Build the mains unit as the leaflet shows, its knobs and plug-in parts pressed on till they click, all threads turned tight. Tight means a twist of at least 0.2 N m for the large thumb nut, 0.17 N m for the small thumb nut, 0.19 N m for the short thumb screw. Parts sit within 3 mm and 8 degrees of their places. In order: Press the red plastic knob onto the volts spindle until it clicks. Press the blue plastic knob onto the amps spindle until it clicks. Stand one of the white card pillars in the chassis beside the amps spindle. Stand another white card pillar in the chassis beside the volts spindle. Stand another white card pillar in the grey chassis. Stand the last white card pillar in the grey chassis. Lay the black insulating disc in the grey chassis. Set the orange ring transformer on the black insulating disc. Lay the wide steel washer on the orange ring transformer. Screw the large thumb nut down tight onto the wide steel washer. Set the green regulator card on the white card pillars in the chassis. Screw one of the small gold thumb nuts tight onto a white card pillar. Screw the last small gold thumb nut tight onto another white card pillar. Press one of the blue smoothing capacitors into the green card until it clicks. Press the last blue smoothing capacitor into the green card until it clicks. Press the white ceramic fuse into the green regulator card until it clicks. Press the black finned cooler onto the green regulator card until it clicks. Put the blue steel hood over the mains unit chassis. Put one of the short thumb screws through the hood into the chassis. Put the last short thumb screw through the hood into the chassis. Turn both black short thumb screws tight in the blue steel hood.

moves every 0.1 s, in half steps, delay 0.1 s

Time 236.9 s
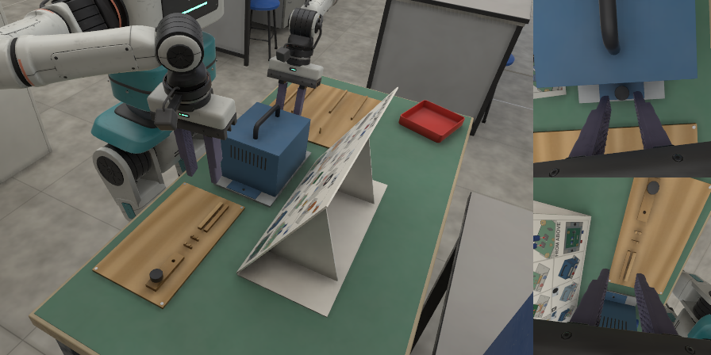C541 R476629394506599515407500535037e397573382 L521661483489597478410500543034e549592570

R435554417507484499500 L499510497
R447580428506484500500
R462598441506484500500
R472602454504486500500
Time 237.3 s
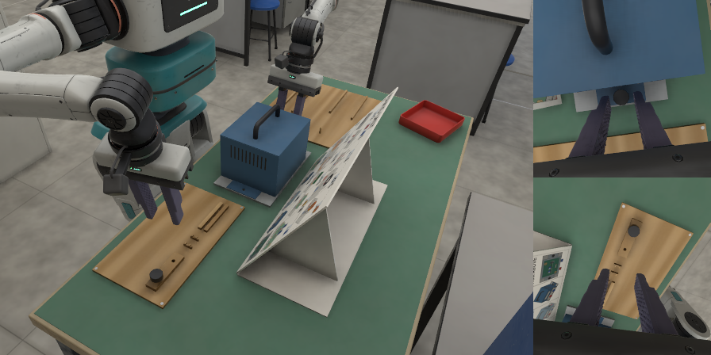C541 R460643375505597523403500522037e386581384 L520665483488597478412500548034e549594570

R479596463503488499500
R488576478501492498500
R496554490500496500500
R499528497
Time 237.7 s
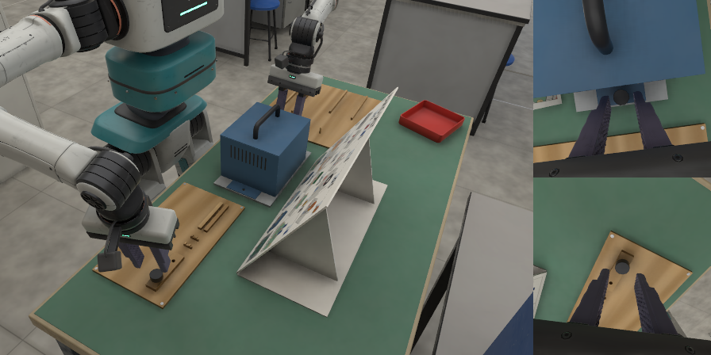C541 R456660369504596526401500515037e387583384 L520665483488597478412500548034e549594570

hold
R500500500
hold
R500502500 L500502500
